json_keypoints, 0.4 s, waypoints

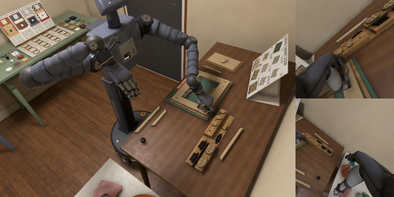R 401 -300 451, 0 0 -100, 100 0 0, 96, tips 15 -12 123, 21 106 124, 4 106 125, -13 107 122, -28 104 102. L 606 96 28, 1 0 -100, -100 -1 -1, 14, tips 17 -26 106, 18 -67 108, 6 -44 66, -10 -42 59, -21 -41 53. Base. Camera 919 -704 1052, -49 49 -72, 78 61 -11
{"right": {"points": [400.9, -300.5, 571.3, 342.8, -300.4, 451.3, 458.8, -300.4, 451.3], "thumb": [15.0, -12.1, 123.1], "index": [21.1, 105.7, 124.2], "middle": [4.0, 106.3, 125.3], "ring": [-12.5, 106.7, 121.6], "little": [-28.1, 104.4, 102.2]}, "left": {"points": [605.4, 95.8, 147.9, 588.9, 95.4, 27.8, 623.3, 95.7, 28.0], "thumb": [17.5, -26.2, 106.2], "index": [17.7, -66.7, 107.7], "middle": [6.3, -44.5, 65.7], "ring": [-10.1, -41.7, 58.7], "little": [-21.4, -40.8, 53.0]}, "base": [0.0, 0.0, 0.000]}

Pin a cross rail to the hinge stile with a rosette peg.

{"right": {"thumb": [14.9, -12.0, 123.1]}, "left": {"points": [605.2, 96.1, 147.5, 589.2, 95.8, 27.4, 622.5, 96.0, 27.5], "index": [17.7, -66.7, 107.6], "middle": [6.3, -44.5, 65.8], "ring": [-10.2, -41.7, 58.7], "little": [-20.9, -40.8, 53.1]}}
